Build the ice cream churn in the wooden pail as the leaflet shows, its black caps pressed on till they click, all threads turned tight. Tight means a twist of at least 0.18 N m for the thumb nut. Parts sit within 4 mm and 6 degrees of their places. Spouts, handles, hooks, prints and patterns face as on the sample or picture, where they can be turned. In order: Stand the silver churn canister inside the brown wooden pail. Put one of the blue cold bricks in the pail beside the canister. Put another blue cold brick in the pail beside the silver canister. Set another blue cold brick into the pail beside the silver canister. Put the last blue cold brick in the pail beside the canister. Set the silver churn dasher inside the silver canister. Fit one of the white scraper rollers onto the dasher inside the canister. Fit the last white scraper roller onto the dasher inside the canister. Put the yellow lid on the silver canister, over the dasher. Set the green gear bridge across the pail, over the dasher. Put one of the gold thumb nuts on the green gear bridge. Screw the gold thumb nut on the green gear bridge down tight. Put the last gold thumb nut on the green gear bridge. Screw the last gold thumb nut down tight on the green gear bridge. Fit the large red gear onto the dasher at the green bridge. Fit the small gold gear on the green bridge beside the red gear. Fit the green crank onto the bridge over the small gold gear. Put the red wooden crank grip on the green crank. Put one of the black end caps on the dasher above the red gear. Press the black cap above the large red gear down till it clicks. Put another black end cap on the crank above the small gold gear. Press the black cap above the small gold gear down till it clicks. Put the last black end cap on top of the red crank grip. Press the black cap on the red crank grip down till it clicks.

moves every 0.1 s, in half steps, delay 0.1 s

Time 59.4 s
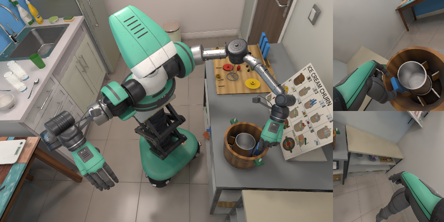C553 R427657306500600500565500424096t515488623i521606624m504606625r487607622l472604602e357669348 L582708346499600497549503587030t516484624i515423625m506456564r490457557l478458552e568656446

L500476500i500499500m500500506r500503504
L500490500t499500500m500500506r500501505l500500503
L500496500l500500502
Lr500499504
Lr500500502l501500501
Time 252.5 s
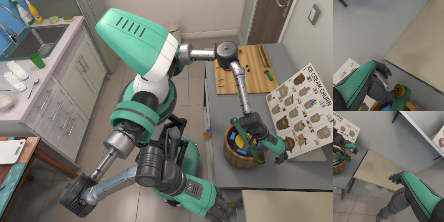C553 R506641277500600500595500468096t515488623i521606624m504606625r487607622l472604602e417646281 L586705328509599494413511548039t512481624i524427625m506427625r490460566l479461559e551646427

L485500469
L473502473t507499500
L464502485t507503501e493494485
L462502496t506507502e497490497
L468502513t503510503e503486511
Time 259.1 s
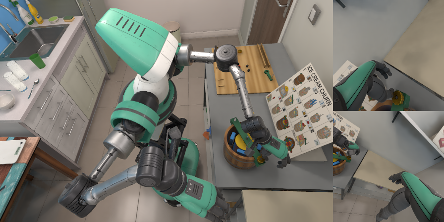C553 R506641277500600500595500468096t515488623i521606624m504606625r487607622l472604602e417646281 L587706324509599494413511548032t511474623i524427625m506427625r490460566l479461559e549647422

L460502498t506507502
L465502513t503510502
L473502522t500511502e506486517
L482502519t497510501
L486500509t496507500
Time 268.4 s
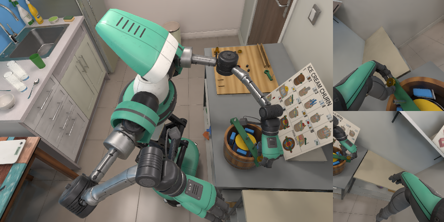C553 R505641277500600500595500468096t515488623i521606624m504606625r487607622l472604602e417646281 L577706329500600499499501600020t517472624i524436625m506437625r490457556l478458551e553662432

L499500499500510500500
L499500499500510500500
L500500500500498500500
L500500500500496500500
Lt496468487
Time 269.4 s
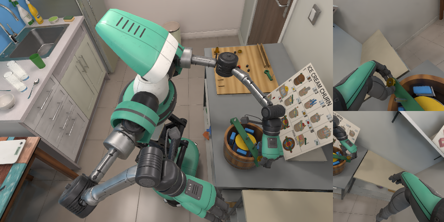C553 R505641277500600500595500468096t515488623i521606624m504606625r487607622l472604602e417646281 L577706329500600499508501600020t517472624i524436625m506437625r490457556l478458551e553663431

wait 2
L499500499t495468487
hold
L499500499500508500500
L499500499500518500500
L499500499500520500500
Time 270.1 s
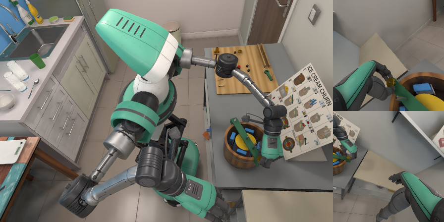C553 R505641277500600500595500468096t515488623i521606624m504606625r487607622l472604602e417646281 L577706329500600498514502599020t517472624i524436625m506437625r490457556l478458551e553663430

hold
L499500499500506500500
hold
Lt494468487
Lt496476492i499511496m500510496
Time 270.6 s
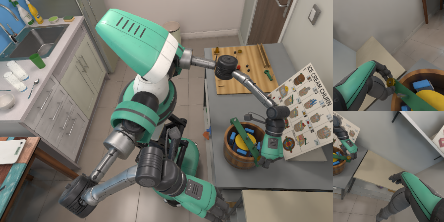C553 R505641277500600500595500468096t515488623i521606624m504606625r487607622l472604602e417646281 L577706328500600498522502598020t517472624i523436625m506437625r490457556l478458551e552664428

Lt498492498i500504499m500503499
Lt500501500i500499500m500499500
hold
Lt499501500i500498500m500498500
Lt499501500i500497500m500497500
Lt498505499i500494500m500494500r500501501l500501501
Lt498506499i500494500m500492500r500502504
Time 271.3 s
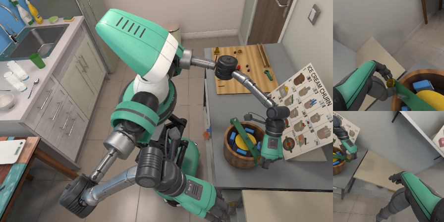C553 R505641277500600500595500468096t515488623i521606624m504606625r487607622l472604602e417646281 L577706328500600498523502597027t518476625i524433625m506434625r490457556l478458551e552664427

L500500500t498505500i500495500l501502505
Lt499501500r500501507l501501503
Ll501501506
Lr500500504
Lr500500502l500501504
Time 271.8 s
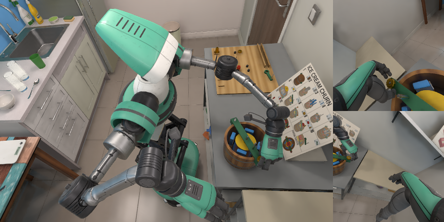C553 R505641277500600500595500468096t515488623i521606624m504606625r487607622l472604602e417646281 L577707328500600498523502597038t516480624i524427625m506427625r490459564l479460557e552664427

Lt499500500r500500502l500500502
Ll500500501
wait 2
L500486500
L501470504500498500500t500502500i500498500m500498500
L506446520500494500500
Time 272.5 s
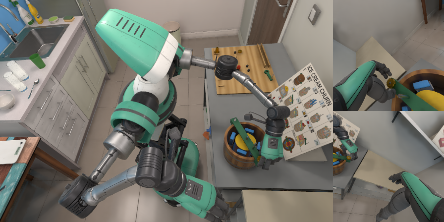C553 R505642277500600500595500468096t515488623i521606624m504606625r487607622l472604602e417646281 L577705328500600498523502597038t515480624i524427625m506427625r490459566l479461559e552664427

L512438542500486500500
L521458576500474500500e524474590
L527492602500466500500
L531514617501462501500
L531518617500460503500
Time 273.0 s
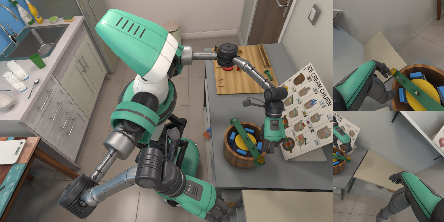C553 R505642277500600500595500468096t515488623i521606624m504606625r487607622l472604602e417646281 L581697344501600498504502600042t515481624i524425625m506425625r490459566l479461559e556659444

L532518616500460500500
L531520614500462500500e483498612
L531518614501462501500
L530518616501462501500
L530520616501460501500
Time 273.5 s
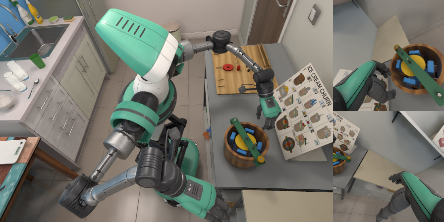C553 R505641277500600500595500468096t515488623i521606624m504606625r487607622l472604602e417646281 L589701374500600498470502595042t515482624i524425625m506425625r490459566l479461559e553659473

L531520614501460501500
L531516614501462501500e456496580
L530518616501462499500e451494576
L530518616501462499500e448498570
L527518616501460501500e446498567
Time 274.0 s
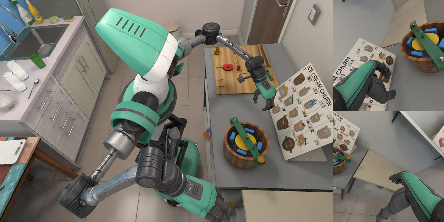C553 R506642277500600500595500468096t515488623i521606624m504606625r487607622l472604602e417646281 L596706403501600498440502580042t515482624i524425625m506425625r490459566l479461559e542660495

L527518616501460501500
L525518617501462501500
L524518616500462500500
L520518617500460500500
L518518619501460499500
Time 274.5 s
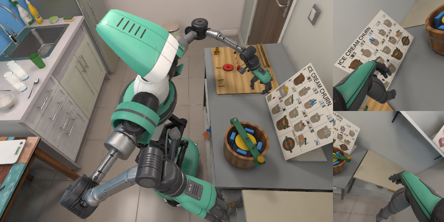C553 R506641277500600500595500468096t515488623i521606624m504606625r487607622l472604602e417647281 L602711432501600498417501555042t515482624i524425625m506425625r490459566l479461559e528660510

L518518619503460500500
L517518617501462501500
L517518617501462501500
L516518619501460499500
L513518619501460499500
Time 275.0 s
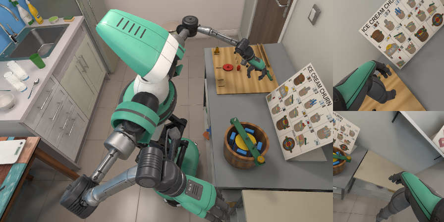C553 R505642277500600500595500468096t515488623i521606624m504606625r487607622l472604602e417647281 L605715462501600499403501524042t515482624i524425625m506425625r490459566l479461559e515659518

L510518619500460500500
L508518617500462500500
L508518617500462500500
L507518619501460501500
L506518620501460501500
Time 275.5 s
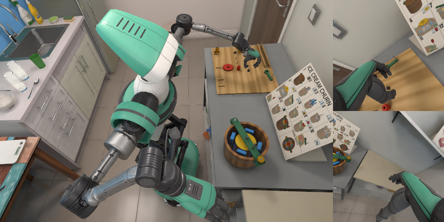C553 R505641277500600500595500468096t515488623i521606624m504606625r487607622l472604602e417647281 L607720492501600499400501490042t515482624i524425625m506425625r490459566l479461559e506657521

L506518620503460500500
L506518617501462499500
L506518617501462499500
L506518617500460500500
L506518617500460500500
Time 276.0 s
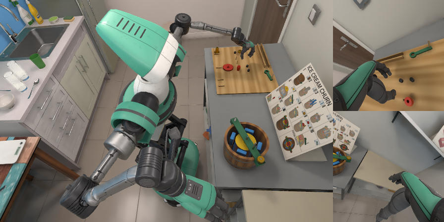C553 R505641277500600500595500468096t515488623i521606624m504606625r487607622l472604602e417647281 L608725522501600500410501457042t515482624i524425625m506425625r490459566l479461559e504656522

L506518617501460499500
L506522617503462500500
L506524609503464500500
L507526596500468500500
L505528572500476500500
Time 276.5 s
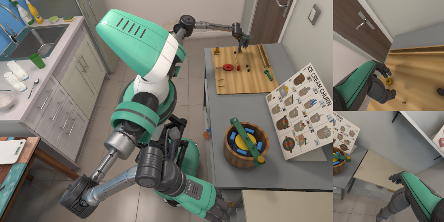C553 R505641277500600500595500468096t515488623i521606624m504606625r487607622l472604602e417647281 L609730551501600500428501430042t515482624i524425625m506425625r490459566l479461559e510658520

L503528548503484500500
L500522523503492500500
L500514508
hold
L501502499
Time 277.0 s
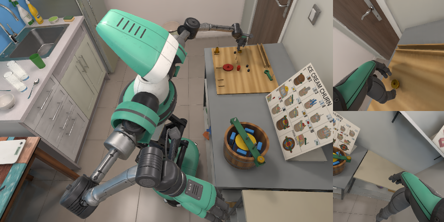C553 R505641277500600500595500468096t515488623i521606624m504606625r487607622l472604602e417647281 L610735560501600501436501423042t515482624i524425625m506425625r490459566l479461559e516662517

hold
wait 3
L499500499
hold
hold
hold
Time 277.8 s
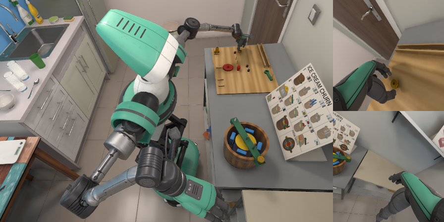C553 R505641277500600500595500468096t515488623i521606624m504606625r487607622l472604602e417647281 L610736559501600501436501423042t515482624i524425625m506425625r490459566l479461559e516662517

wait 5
L500504500
L500508500
L500516500
L500520500
L500522500
L500520500
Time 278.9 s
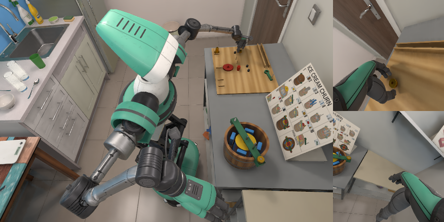C553 R505641277500600500595500468096t515488623i521606624m504606625r487607622l472604602e417647281 L610739559501600501436501423042t515482624i524425625m506425625r490459566l479461559e517663517

L500518500
L500514500
L500508500
hold
L500500500
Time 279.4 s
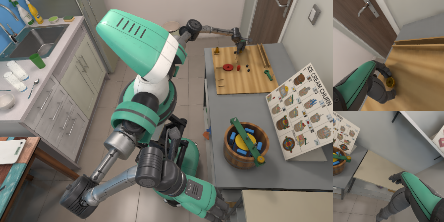C553 R505641277500600500595500468096t515488623i521606624m504606625r487607622l472604602e417647281 L610742560501600501436501423042t515482624i524425625m506425625r490459566l479461559e518664516

Lt500497500i500503500m500502500
Lt500495500i500505500m500505500
Li500505500
Lt500496500i500505500m500505500
Lt500497500i500505500m500505500
Lt500497500i500505500
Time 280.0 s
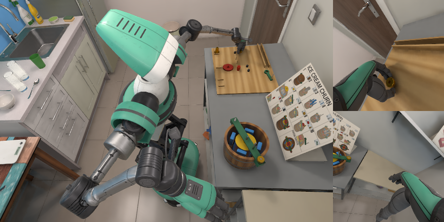C553 R505641277500600500595500468096t515488623i521606624m504606625r487607622l472604602e417647281 L610742560501600501436501423030t515476624i524431625m506430625r490459566l479461559e518664516

Lt500497500i500505500m500505500
Lt500497500i500505500m500505500
Lt500501500i500501500
Lt500499500i500501500m501500500
Lt501494499i499503499m500501499r500500499
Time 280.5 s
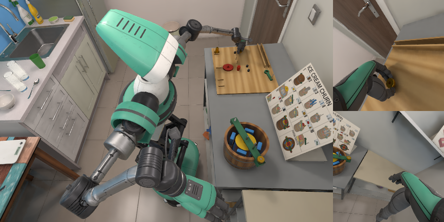C553 R505641277500600500595500468096t515488623i521606624m504606625r487607622l472604602e417647281 L610742560501600501436501423025t515476624i524436626m506436625r490459566l479461559e518664516

Lt501489498i499505499m500503499r500500497l500500497
Lt501487497i499506498m500505498l501500497
Lt501489497r500500497
Lt501488497i499508498m500506498r500500497l501499498
Ll500500498
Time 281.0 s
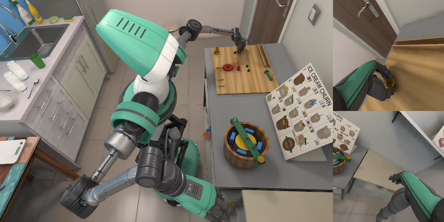C553 R505641277500600500595500468096t515488623i521606624m504606625r487607622l472604602e417647281 L610742560501600501436501423022t515473624i524436625m506436625r490460563l479461557e518664516

Li499507498r500500497l500500498
Lr500500497l500500498
hold
Lr500499497l500499498
hold
hold
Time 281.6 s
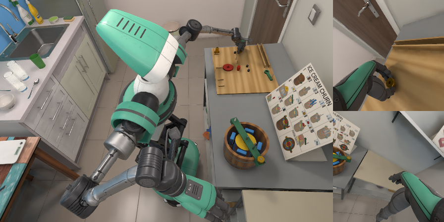C553 R505641277500600500595500468096t515488623i521606624m504606625r487607622l472604602e417647281 L610742560501600501436501423022t515473624i524437625m506436625r490459558l479460553e518664516

L500498500r499499499l500499499
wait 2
L500484500r500499499
L499468496500502500500
L493448476500508500500
L485436452500518500500
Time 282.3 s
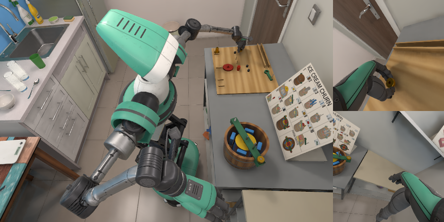C553 R506641277500600500595500468096t515488623i521606624m504606625r487607622l472604602e417647281 L610739559501600501435501424022t515473624i524437625m506436625r490457556l478458551e517663517

L478436425500526500500
L472446406500534500500
L468462393500538500500
L468470387500540500500
L466476386499540501500
